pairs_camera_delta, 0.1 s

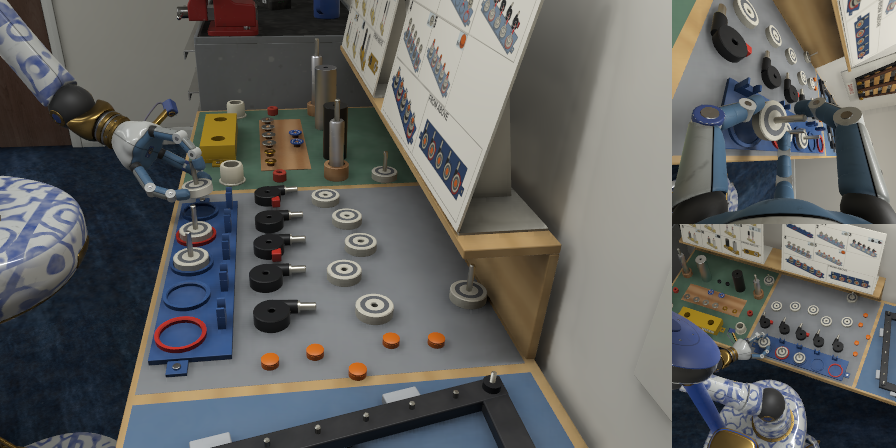R -230 -78 961, 87 48 -14, -17 0 -99, 45, tips 0 -33 147, 20 12 144, -31 18 147. Base. Camera 479, 1 -87 -49

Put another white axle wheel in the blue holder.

position x=+0 y=+3 z=+2 rotation rx=+0.5 ry=-0.6 rz=+1.0 grip=-15 thumb thumb_x=+0 thumb_y=+10 thumb_z=-3 index index_x=-3 index_y=-2 index_z=-1 middle middle_x=+10 middle_y=-13 middle_z=-4
